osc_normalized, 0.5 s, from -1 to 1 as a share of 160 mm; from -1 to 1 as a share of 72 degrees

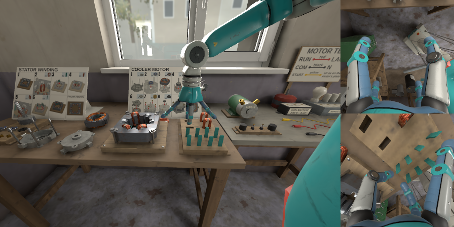R 380 -358 83, 0 0 -100, -73 68 0, 25, tips 0 -19 123, 95 0 110, 0 19 123, -95 0 110. L 463 168 420, 0 0 -100, 0 -100 0, 126, tips 0 73 123, 73 0 123, 0 -73 123, -73 0 123. Head -41 26. Camera 145 -61 291, 67 -59 -44, -66 -75 0

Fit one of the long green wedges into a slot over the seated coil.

[-0.007, -0.004, -0.037, 0.000, -0.001, -0.005, 0.61, 0.000, 0.000, 0.000, 0.000, 0.000, 0.000, 0.000, 0.000, 0.000, 0.000, 0.000, 0.000, 0.000, 0.000, 0.000, 0.000, 0.000, 0.000, -1.00, 0.000, 0.000, 0.000, 0.000, 0.000, 0.000, 0.000, 0.000, 0.000, 0.000, 0.000, 0.000, 0.000, 0.000]
